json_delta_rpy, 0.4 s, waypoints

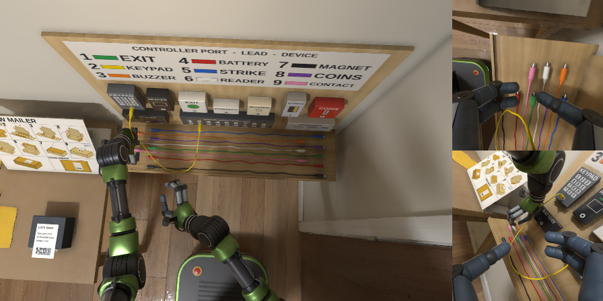R 499 191 172, 75 63 -21, 57 -45 69, 48, tips 0 -33 130, 12 32 131, -12 32 131. L 651 337 56, 0 0 -100, 100 0 0, 24, tips 0 21 130, 12 -20 130, -12 -20 130. Base. Camera 394 -37 1268, 22 3 -98, 5 -100 -2

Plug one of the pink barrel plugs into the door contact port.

{"right": {"position": {"x": 0.3, "y": -0.3, "z": 0.0}, "thumb": {"thumb_x": 0.0, "thumb_y": -0.1, "thumb_z": 0.0}, "index": {"index_x": 0.0, "index_y": 0.0, "index_z": -0.1}, "middle": {"middle_x": 0.0, "middle_y": 0.1, "middle_z": 0.0}}, "left": {"position": {"x": 4.0, "y": 8.5, "z": -55.6}, "rotation": {"roll": 0.0, "pitch": -0.3, "yaw": -4.5}, "grip": 0.17, "thumb": {"thumb_x": 0.0, "thumb_y": -1.0, "thumb_z": 0.0}, "index": {"index_x": 0.0, "index_y": 1.0, "index_z": 0.0}, "middle": {"middle_x": 0.0, "middle_y": 1.0, "middle_z": 0.0}}, "base": {"forward": -0.1, "left": 0.0, "turn_left": 0.0}}
